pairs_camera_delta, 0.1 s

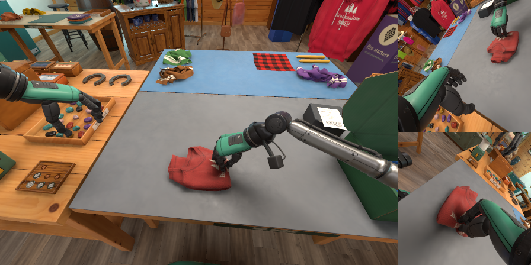R 81 108 542, -4 68 73, -99 -10 4, 0, tips 15 38 125, 24 50 126, 5 51 125, -13 47 121, -28 49 109. L -308 -21 442, 1 68 73, -72 51 -47, 60, tips 15 -9 124, 21 -84 125, 4 -85 125, -13 -85 121, -28 -87 109. Base. Head 6 40. Camera 506, -1 -69 -73

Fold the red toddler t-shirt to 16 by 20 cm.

R: position x=-2 y=-2 z=-1 rotation rx=+0.0 ry=+0.0 rz=-0.1 thumb thumb_x=+4 thumb_y=+31 thumb_z=-13 index index_x=-6 index_y=-16 index_z=-7 middle middle_x=+0 middle_y=-6 middle_z=-4 ring ring_x=+0 ring_y=+1 ring_z=+0 little little_x=+0 little_y=+1 little_z=+0 | L: position x=+0 y=+0 z=+0 grip=+1 thumb thumb_x=+0 thumb_y=+0 thumb_z=+0 index index_x=+0 index_y=+0 index_z=+0 middle middle_x=+0 middle_y=+0 middle_z=+0 ring ring_x=+0 ring_y=+0 ring_z=+0 little little_x=+0 little_y=+1 little_z=+0 | base forward=+0 left=+0 turn_left=+0.0
